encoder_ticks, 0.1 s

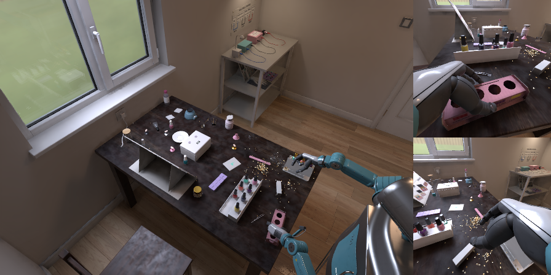R joints -30 35 36 122 42 -50 60, 380 -470 942, 50 41 -77, 63 -77 0, 22, tips 15 21 125, 15 72 125, 6 44 74. L joints 18 -1 -61 80 -14 -40 85, 380 -166 785, 0 -64 -77, -100 1 0, 37, tips 16 -12 124, 15 -83 125, 6 -45 63. Torso joints 356. Base. Camera 454 541 2058, 31 -64 -71, -90 -44 0
1711,2442,2455,3440,2529,1484,2726,22,15,21,125,15,72,125,6,44,74,2254,2033,1354,2960,1894,1596,3020,37,16,-12,124,15,-83,125,6,-45,63,356,0,0,2048

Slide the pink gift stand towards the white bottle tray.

1711,2441,2455,3440,2529,1485,2726,22,15,21,125,14,72,125,6,43,74,2267,2083,1343,3078,1929,1514,3019,41,16,-7,124,15,-87,125,6,-44,64,356,0,0,2048
